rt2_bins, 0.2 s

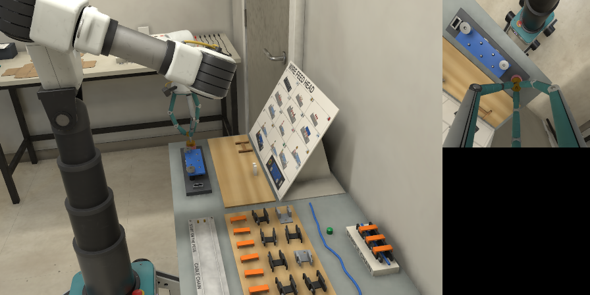R 329 153 88, 0 0 -100, -25 97 0, 14, tips 0 -13 199, 12 7 200, -12 7 199. Camera 279 -1098 715, 11 87 -49, 99 -15 -5

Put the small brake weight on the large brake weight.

0 129 128 127 128 128 128 255 128 128 128 128 128 128 128 128 128
